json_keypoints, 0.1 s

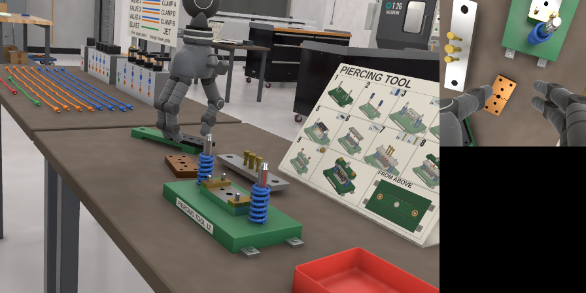R 792 -62 112, 0 0 -100, -94 -35 0, 67, tips 0 -45 176, 15 44 178, -15 44 178. Base. Camera 427 -1002 360, 41 87 -27, 91 -40 10
{"arm": {"points": [792.4, -62.3, 232.4, 832.3, -46.9, 112.3, 751.3, -77.4, 112.6], "thumb": [0.0, -45.3, 176.4], "index": [15.2, 43.8, 178.1], "middle": [-15.2, 43.7, 178.2]}, "base": [0.0, 0.0, 0.000]}

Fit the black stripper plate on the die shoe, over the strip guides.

{"arm": {"points": [803.0, -7.6, 226.2, 842.6, 11.0, 106.2, 762.9, -23.9, 106.1], "thumb": [0.0, -45.6, 176.4], "index": [15.2, 43.6, 178.1], "middle": [-15.2, 43.5, 178.3]}, "base": [0.1, 0.1, 0.000]}
